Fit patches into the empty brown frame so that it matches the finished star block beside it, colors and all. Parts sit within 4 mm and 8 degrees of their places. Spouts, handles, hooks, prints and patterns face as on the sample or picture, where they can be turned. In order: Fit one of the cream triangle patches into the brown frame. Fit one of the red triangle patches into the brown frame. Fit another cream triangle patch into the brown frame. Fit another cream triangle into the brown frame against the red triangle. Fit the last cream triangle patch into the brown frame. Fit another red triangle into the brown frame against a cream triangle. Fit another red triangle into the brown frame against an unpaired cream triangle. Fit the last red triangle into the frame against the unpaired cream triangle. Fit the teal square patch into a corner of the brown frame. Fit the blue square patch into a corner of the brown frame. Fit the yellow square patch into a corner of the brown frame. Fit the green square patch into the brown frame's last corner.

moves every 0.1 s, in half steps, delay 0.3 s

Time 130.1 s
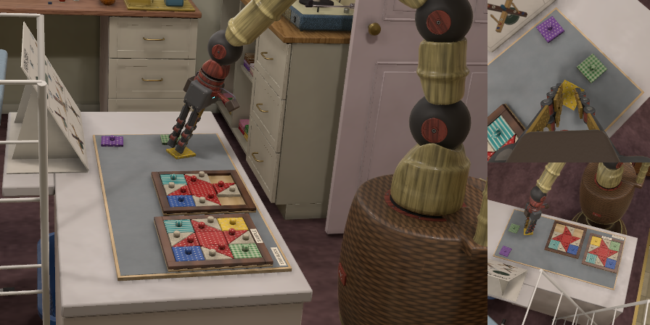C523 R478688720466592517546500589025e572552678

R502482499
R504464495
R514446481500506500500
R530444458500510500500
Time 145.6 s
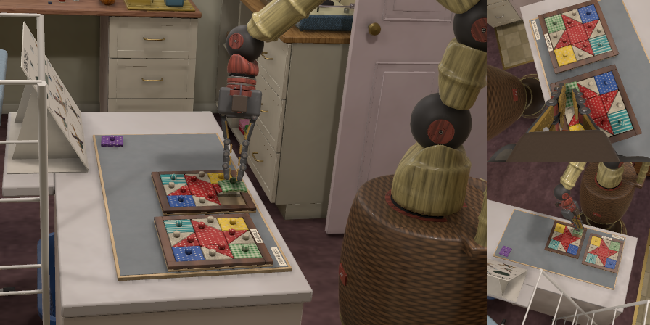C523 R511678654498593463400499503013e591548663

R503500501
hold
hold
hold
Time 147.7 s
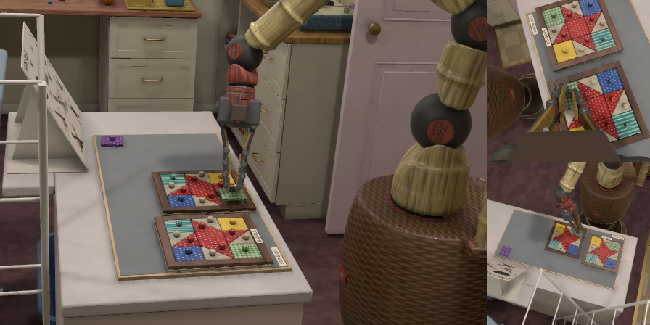C523 R511684654498593463400499503013e588550663

R503504501
hold
hold
hold
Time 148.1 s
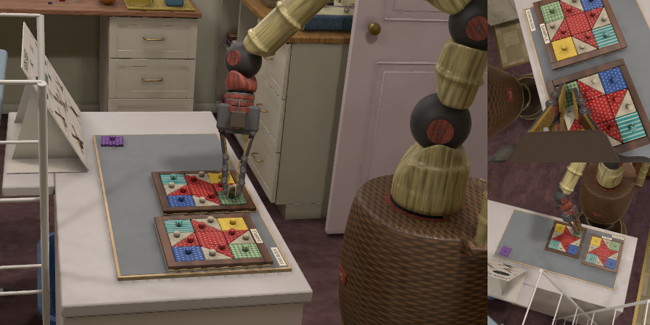C523 R511687654498593463400499503015e586551664

hold
R503482501
R502466503500500500540
R497448514500508500540
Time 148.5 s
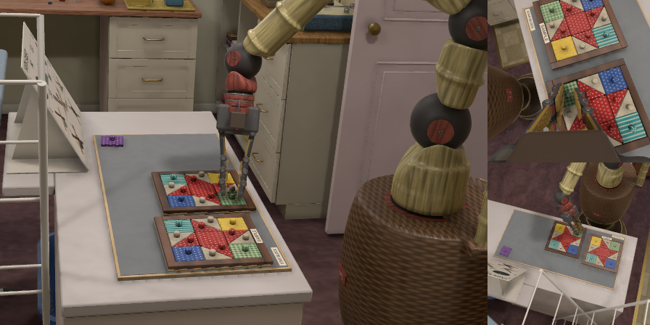C523 R511687654498593463400499503022e586551664

R492442524500518500540
R485442539498528501540
R482450548496534501540
R480458552496536501540
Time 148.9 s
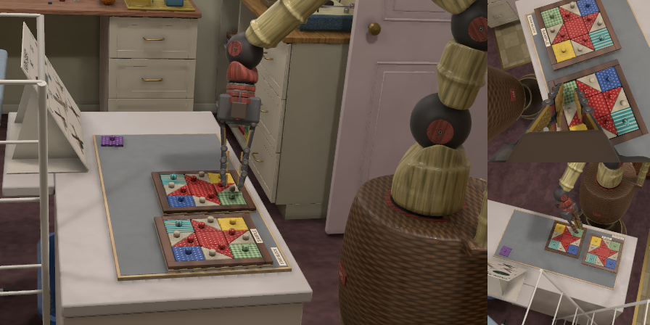C523 R510680656497593463400499507022e589549664

R480460552496536501540
R483462550496536501540
R484462547497534499540
R486464541498528501540
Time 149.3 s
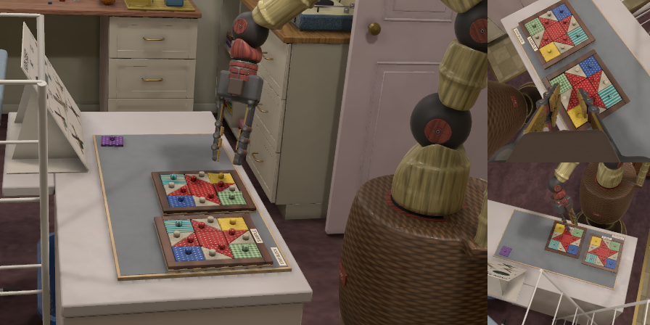C523 R506671665488592462404499530042e594546665

R488468532498522501540
R495472521500516500540
R498478511500508500540
R499484503500504500540
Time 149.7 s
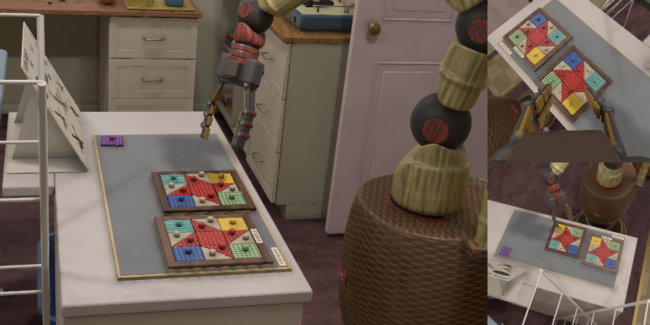C523 R503664674479591463413500550077e598544666

R502492499500500500533
R502494499
hold
R503496501
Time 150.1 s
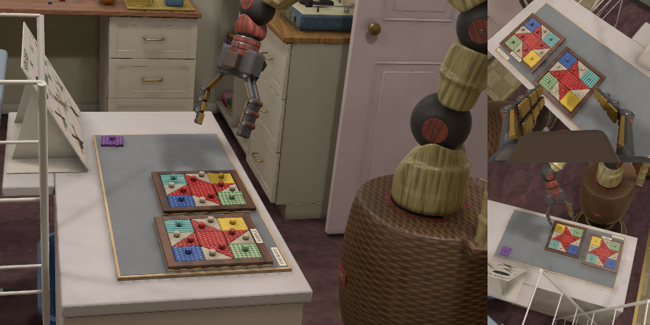C523 R502660676477591464417500555112e600543665

hold
hold
hold
R503506491500504500460
R504518481500508500460
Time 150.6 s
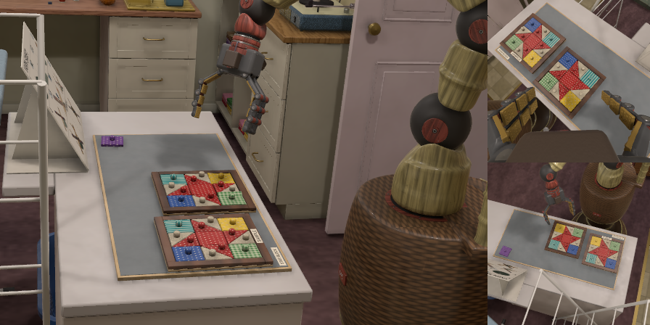C523 R502660676477591464416500554132e600543665

R503536469501510502460
R502548463501512502500
R503562457501514502460
R504570459500516500460
R504564463500512500460
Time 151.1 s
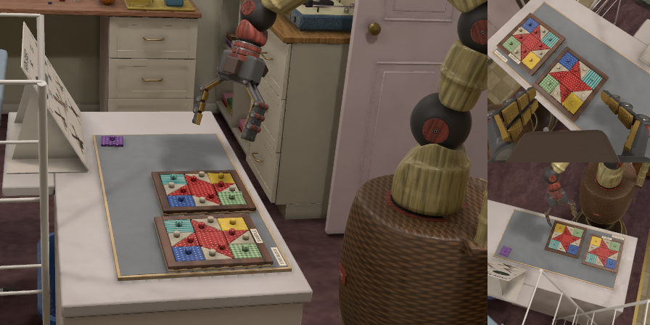C523 R502664673476591466419500558128e600544665

R504552473500510500460
R504534485501506502461
R504520492
R503508498
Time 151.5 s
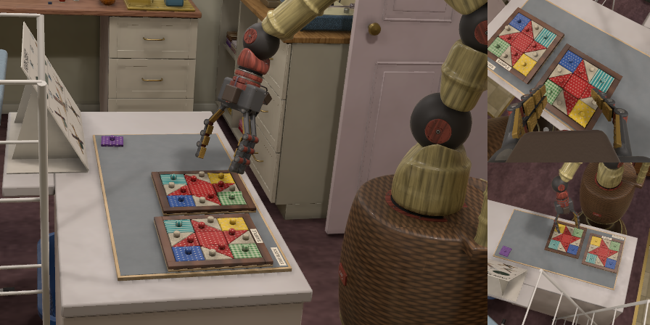C523 R502678665472591469425500566093e597547664

R502502499498500501500
hold
R501496502
hold
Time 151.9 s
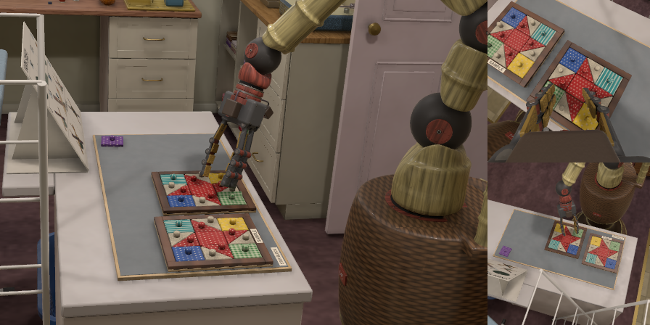C523 R502683662471591470426499568056e595548663

R503498501
R502504499
R502508499
R501508502
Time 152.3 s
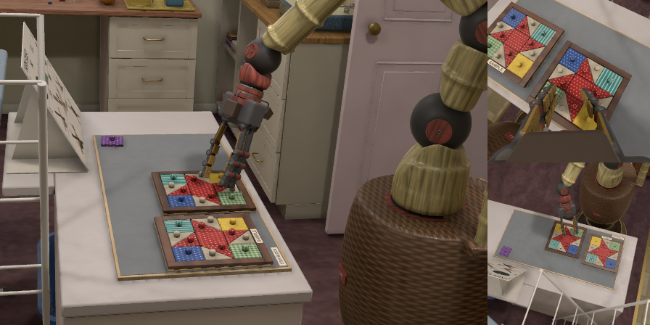C523 R502683663471591469426499568054e595548664

R501506502
R503506501
R503504501
R503502501
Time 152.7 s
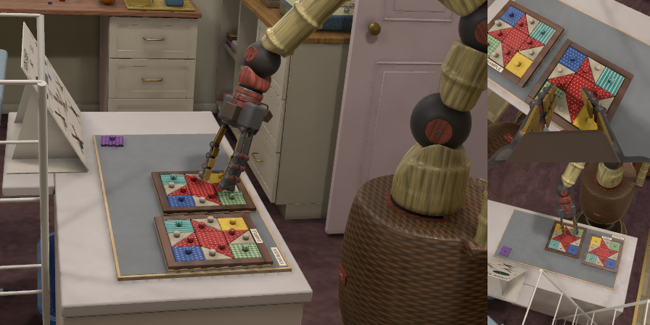C523 R502685663471591469426499568054e594549664

R503502501
R503502501
R502502499
hold
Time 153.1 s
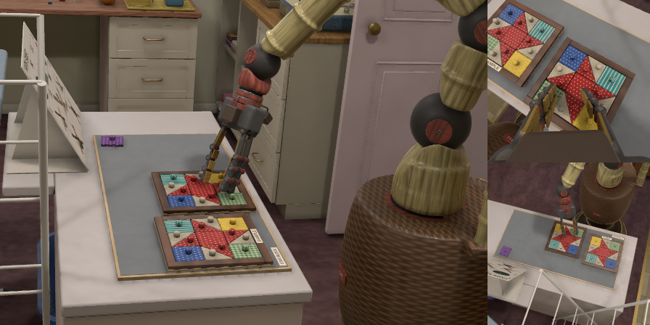C523 R502687663471591469426499568054e593550664

hold
hold
R501484502
R501466502500500500540
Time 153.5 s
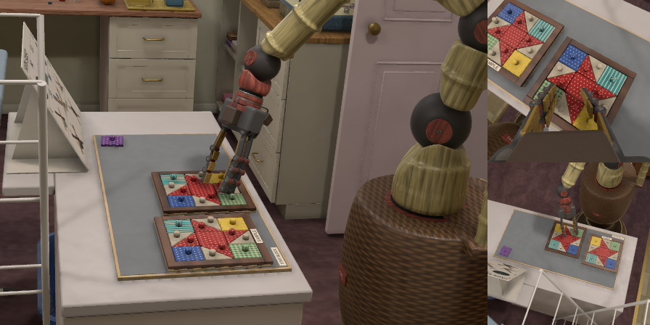C523 R502687663471591469426499568054e593550664

R502444511500500500540
R506430520500500500540
R507420539500500500540
R507420550499500498540
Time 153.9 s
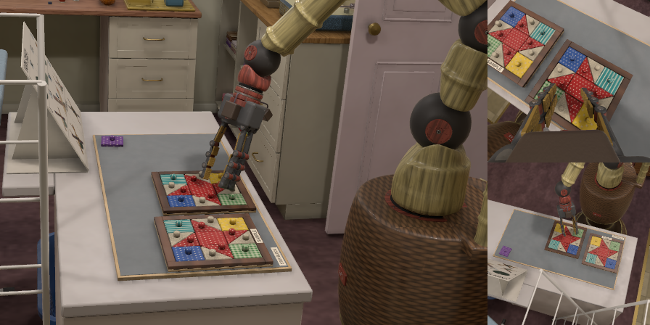C523 R502683663471591469426499568054e594549664

R506428549499500498540
R505442540499500498540
R504458524500500500540
R502472511500500500540
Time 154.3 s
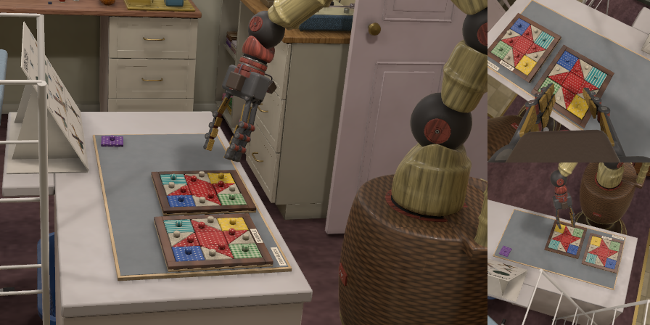C523 R504668671471591469427500568067e602544663

R501482502500500500540
R501490502500500500535
hold
R503496501
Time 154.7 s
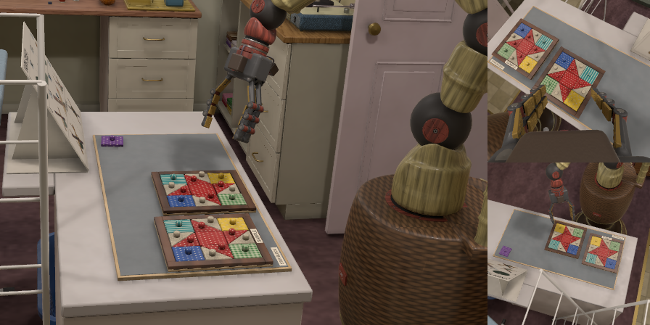C523 R504661675471591469426500568102e605542663

R502496499
hold
hold
hold
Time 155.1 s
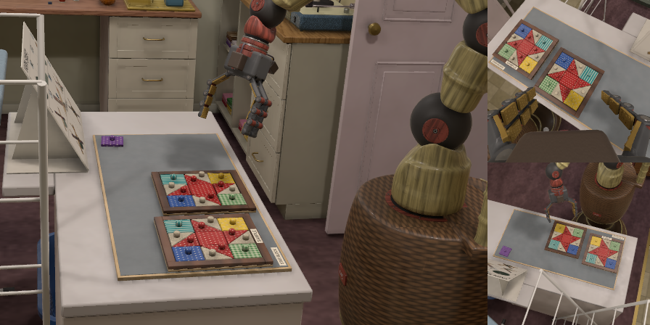C523 R504660675471591469426500568132e605542663

hold
hold
hold
hold
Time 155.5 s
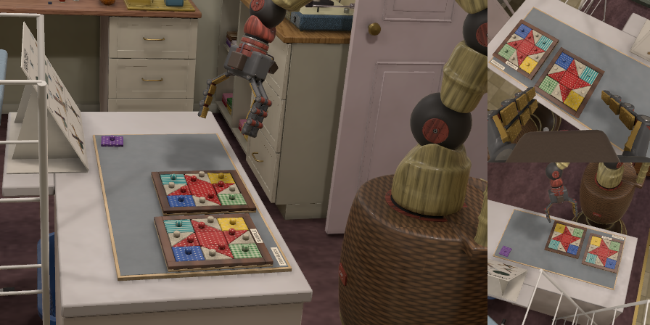C523 R504660675471591469426500568132e605542663

hold
hold
hold
hold
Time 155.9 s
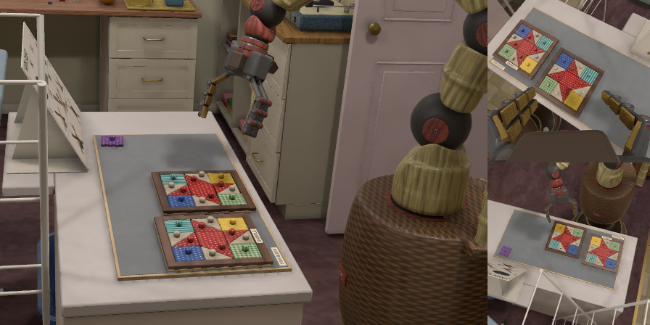C523 R504660675471591469426500568132e605542663

done
